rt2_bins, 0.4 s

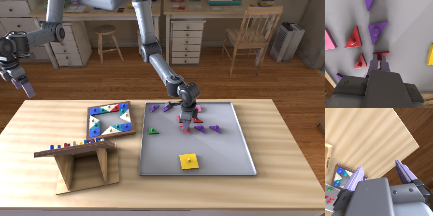R 581 -50 210, 0 0 -100, -16 -99 0, 94. L 306 629 29, 0 0 -100, 98 19 0, 12. Camera 952 838 788, -64 -34 -69, -45 89 -1

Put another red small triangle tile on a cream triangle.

0 128 128 128 128 128 128 0 131 120 148 128 128 128 255
